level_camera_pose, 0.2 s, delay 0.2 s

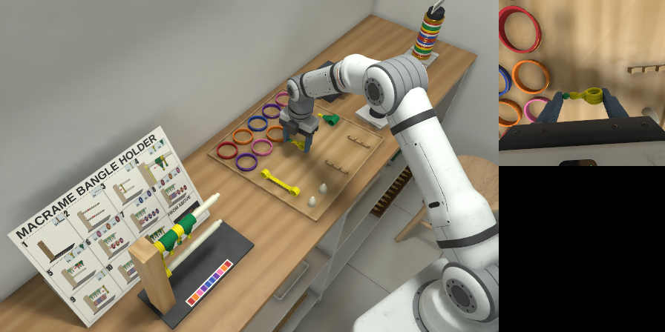R 147 960 916, 1 100 1, 79 -1 -61, 66. Base. Camera 1015, 0 76 65, 100 0 0
R537740479501600501579499439066 B500500500

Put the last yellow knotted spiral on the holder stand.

R533734473513598514590494456056
